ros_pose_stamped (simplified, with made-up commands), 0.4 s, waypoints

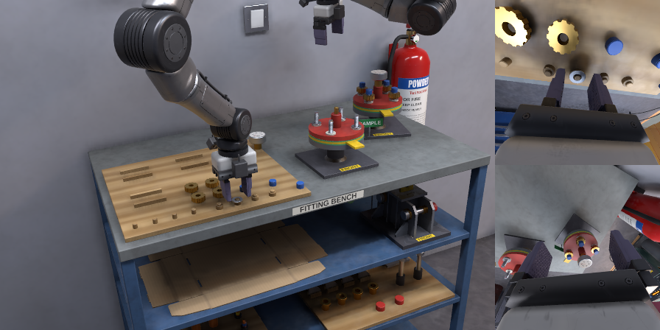R 417 -243 292, 10 -13 -99, 43 -89 16, 94. L 50 268 45, 0 0 -100, -8 -100 0, 39. Base. Camera -942 685 609, 83 -37 -42, -44 -90 -6
right_pose: {position: {x: 0.4168, y: -0.2429, z: 0.2915}, orientation: {x: 0.971, y: 0.225, z: 0.033, w: 0.075}}
right_gripper: {position: 0.0940}
left_pose: {position: {x: 0.0501, y: 0.2685, z: 0.0449}, orientation: {x: 0.999, y: -0.038, z: 0.000, w: 0.002}}
left_gripper: {position: 0.0389}
base: {forward: 0.0000, left: 0.0000, turn_left: 0.000}

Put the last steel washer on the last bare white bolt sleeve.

right_pose: {position: {x: 0.4168, y: -0.2427, z: 0.2916}, orientation: {x: 0.971, y: 0.225, z: 0.033, w: 0.075}}
left_pose: {position: {x: 0.0488, y: 0.2687, z: 0.0330}, orientation: {x: 0.999, y: -0.038, z: 0.000, w: 0.001}}
base: {forward: 0.0000, left: -0.0001, turn_left: 0.000}
